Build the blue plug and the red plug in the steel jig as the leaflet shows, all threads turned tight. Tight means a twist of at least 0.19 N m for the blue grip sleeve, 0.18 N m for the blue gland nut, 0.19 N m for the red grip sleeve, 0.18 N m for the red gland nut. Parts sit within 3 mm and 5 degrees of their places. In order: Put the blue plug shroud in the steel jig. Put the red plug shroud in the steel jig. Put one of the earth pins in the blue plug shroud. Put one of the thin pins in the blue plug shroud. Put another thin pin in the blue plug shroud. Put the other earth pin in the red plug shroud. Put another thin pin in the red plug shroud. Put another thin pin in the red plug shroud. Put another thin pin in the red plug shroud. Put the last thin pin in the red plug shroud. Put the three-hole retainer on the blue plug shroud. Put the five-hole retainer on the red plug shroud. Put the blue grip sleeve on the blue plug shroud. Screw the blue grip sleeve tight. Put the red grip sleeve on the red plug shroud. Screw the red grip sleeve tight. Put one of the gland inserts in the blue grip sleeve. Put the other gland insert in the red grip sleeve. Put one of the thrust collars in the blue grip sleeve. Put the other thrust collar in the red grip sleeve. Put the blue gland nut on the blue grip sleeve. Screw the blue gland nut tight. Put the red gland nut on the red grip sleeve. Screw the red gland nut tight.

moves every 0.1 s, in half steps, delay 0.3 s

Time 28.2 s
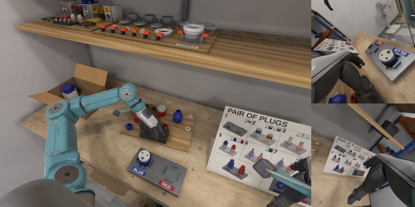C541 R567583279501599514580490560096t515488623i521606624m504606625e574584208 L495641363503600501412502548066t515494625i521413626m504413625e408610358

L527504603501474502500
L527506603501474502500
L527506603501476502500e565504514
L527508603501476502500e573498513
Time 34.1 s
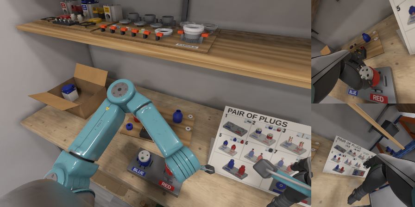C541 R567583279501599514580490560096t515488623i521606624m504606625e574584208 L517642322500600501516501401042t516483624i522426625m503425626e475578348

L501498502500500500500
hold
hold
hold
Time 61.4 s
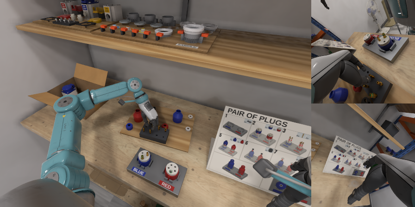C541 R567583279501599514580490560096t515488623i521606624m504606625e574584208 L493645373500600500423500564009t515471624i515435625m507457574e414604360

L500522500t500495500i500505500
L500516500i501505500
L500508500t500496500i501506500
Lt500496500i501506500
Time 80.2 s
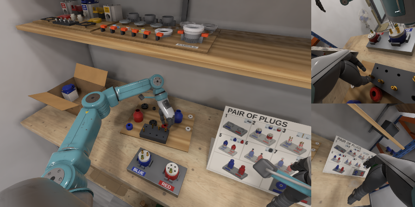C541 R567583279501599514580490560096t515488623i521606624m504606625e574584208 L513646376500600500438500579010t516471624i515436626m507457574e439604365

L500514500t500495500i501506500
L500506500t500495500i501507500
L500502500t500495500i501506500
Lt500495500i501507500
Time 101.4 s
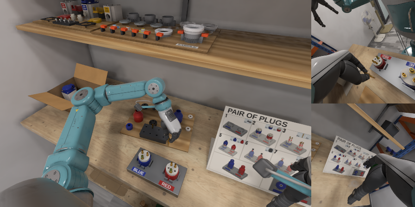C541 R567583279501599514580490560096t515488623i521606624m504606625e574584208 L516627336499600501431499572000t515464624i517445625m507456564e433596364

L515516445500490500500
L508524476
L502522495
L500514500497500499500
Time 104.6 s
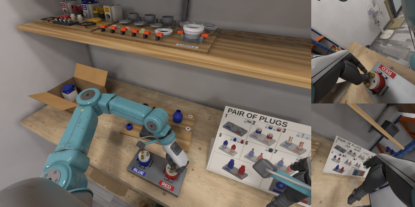C541 R567583279501599514580490560096t515488623i521606624m504606625e574584208 L520644318503600502423501564000t516464624i516445625m507455563e436598364

Lt500501500i500499500
Lt500502500i500498500
Li500498500
L500496500t501503500i500497500
L500476500i500497500
L497458508500498500500t500501500i499497500m500501505
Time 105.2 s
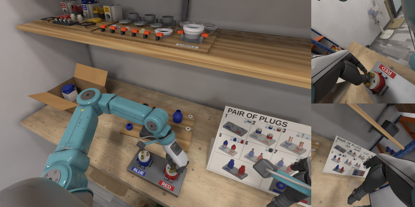C541 R567583279501599514580490560096t515488623i521606624m504606625e574584208 L520645318502600502423501564002t515466624i516443625m507455563e436598364

L485460537500494500500t499503500i499495500m500501504
L472470570500488500500i499495500m500501507
L464484594498484501500
L460496603498480501500m500499504
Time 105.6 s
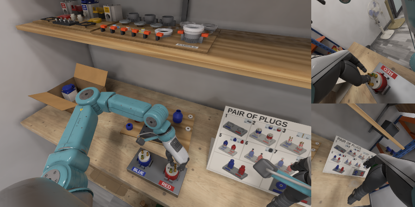C541 R567583279501599515580490560096t515488623i521606624m504606625e574584208 L519638321502600502422501563006t516468624i516439625m507456566e434597364

L459502606498480501500m500500502
L460506607499478503500m500500502
L459508606499478503500m500500502
L461510605501478502500
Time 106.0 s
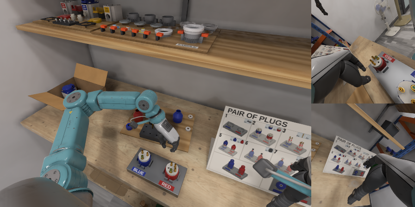C541 R567583279501599515580490560096t515488623i521606624m504606625e574584208 L511636342502600501414502552010t515470624i515435625m507456571e421601362

L461512605501480502500m500500502
L461516602501480502500
L465520591501482502500
L470522575501486502500
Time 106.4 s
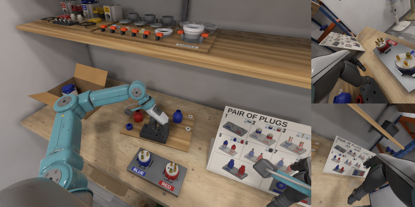C541 R567583279501599515580490560096t515488623i521606624m504606625e574584208 L502638365501600500407501538010t515471624i515435625m507456573e413604360

L482522549500492500500
L491520527500496500500
L496512511
hold
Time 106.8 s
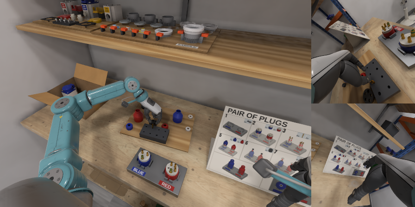C541 R567583279501599514580490560096t515488623i521606624m504606625e574584208 L496643381500600500404500528010t515471624i515435625m507456574e411605360

hold
hold
L500500500
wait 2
L500510500
L500518500
L500524500
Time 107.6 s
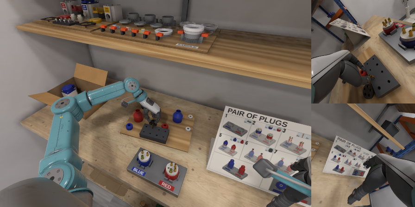C541 R567583279501599514580490560096t515488623i521606624m504606625e574584208 L496644382500600500404500527010t515471624i515435625m507456574e411606360

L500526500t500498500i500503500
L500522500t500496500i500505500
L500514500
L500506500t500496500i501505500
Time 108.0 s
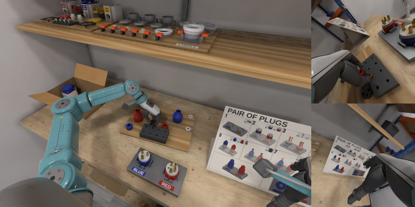C541 R567583279501599514580490560096t515488623i521606624m504606625e574584208 L496649382500600500404500527009t515470624i515436625m507456574e411606359

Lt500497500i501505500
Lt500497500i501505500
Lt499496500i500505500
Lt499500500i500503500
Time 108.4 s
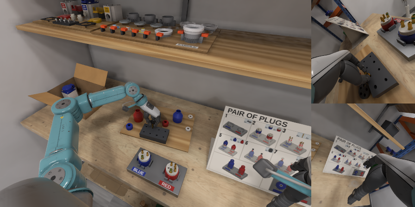C541 R567583279501599514580490560096t515488623i521606624m504606625e574584208 L496651382500600500404500528001t516465624i516442626m507456574e411607359

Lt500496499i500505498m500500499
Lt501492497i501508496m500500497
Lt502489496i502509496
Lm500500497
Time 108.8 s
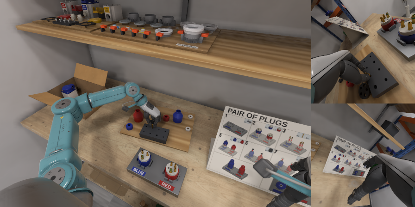C541 R567583279501599514580490560096t515488623i521606624m504606625e574584208 L496651382500600500404500527000t515465625i516445626m507456574e411607359

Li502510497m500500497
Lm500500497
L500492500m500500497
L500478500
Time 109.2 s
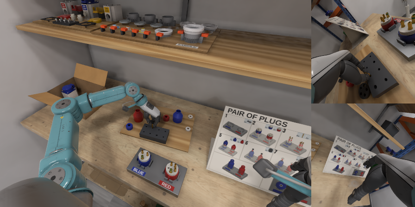C541 R567583279501599514580490560096t515488623i521606624m504606625e574584208 L496651382500600500404500527000t515463624i517445625m507456570e411607359

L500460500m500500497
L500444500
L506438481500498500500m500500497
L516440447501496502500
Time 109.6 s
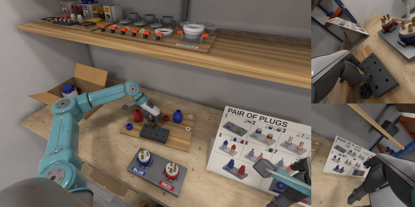C541 R567583279501599514580490560096t515488623i521606624m504606625e574584208 L496647382500600500404500527000t515463624i517445626m507456567e411606359

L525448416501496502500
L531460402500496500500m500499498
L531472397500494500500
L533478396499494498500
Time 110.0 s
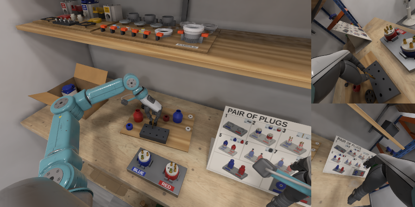C541 R567583279501599514580490560096t515488623i521606624m504606625e574584208 L499634372500600501403500525000t515463624i517445626m507456564e411604360

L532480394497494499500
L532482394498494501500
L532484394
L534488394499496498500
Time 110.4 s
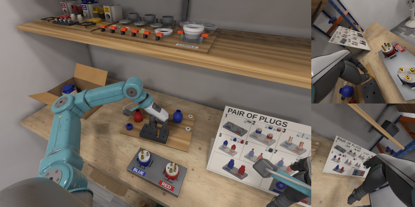C541 R567583279501599514580490560096t515488623i521606624m504606625e574584208 L505629350500600501402500521000t515463624i517445626m507455562e414603361

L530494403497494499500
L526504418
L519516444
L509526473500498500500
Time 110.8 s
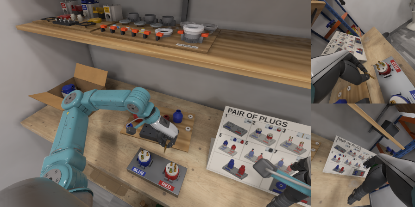C541 R567583279501599514580490560096t515488623i521606624m504606625e574584208 L512626328500600500402500518000t515463624i517445626m507455562e426599363

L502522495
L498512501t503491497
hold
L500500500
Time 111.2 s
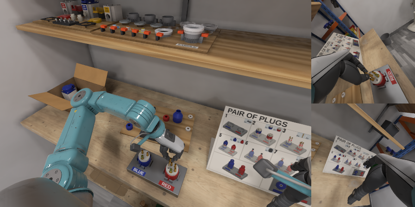C541 R567583279501599514580490560096t515488623i521606624m504606625e574584208 L514630321500600500401500516000t515463624i517445626m507455562e431599364

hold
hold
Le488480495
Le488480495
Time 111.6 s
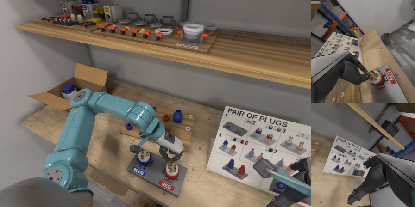C541 R567583279501599514580490560096t515488623i521606624m504606625e574584208 L514631321500600500401500516000t516463624i517445626m507455562e431599364

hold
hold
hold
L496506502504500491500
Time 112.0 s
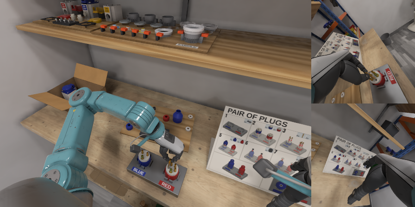C541 R567583279501599514580490560096t515488623i521606624m504606625e574584208 L514631321500600500401500516000t516463624i517445626m507455562e430597363

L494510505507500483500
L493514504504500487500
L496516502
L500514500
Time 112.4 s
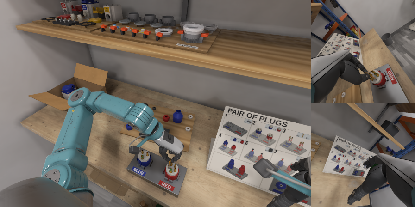C541 R567583279501599514580490560096t515488623i521606624m504606625e574584208 L514632321506600503402505516000t516463624i517445626m507455562e427598363

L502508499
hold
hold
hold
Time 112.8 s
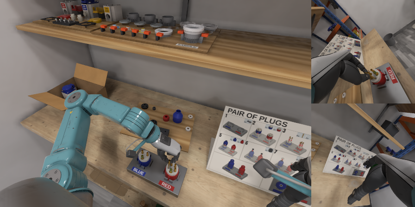C541 R567583279501599514580490560096t515488623i521606624m504606625e574584208 L513634322508600503402507516000t516463624i517445626m507455562e425600363

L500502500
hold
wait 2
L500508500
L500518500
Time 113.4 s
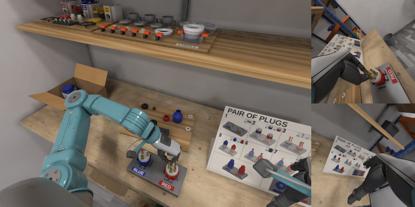C541 R567583279501599514580490560096t515488623i521606624m504606625e574584208 L513635322508600503402507517000t516463624i517445626m507455562e425600363

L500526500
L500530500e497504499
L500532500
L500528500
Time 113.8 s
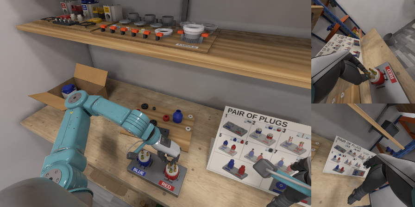C541 R567583279501599514580490560096t515488623i521606624m504606625e574584208 L513638322508600503402507516000t516463624i517445626m507455562e425601363

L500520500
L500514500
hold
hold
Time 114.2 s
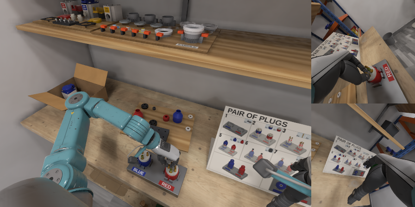C541 R567583279501599514580490560096t515488623i521606624m504606625e574584208 L513644322508600503402507517000t516463624i517445626m507455562e424603363

Lt501493498i500508497
Lt500498499i500503499
Lt500501500i500499500
Li501498500
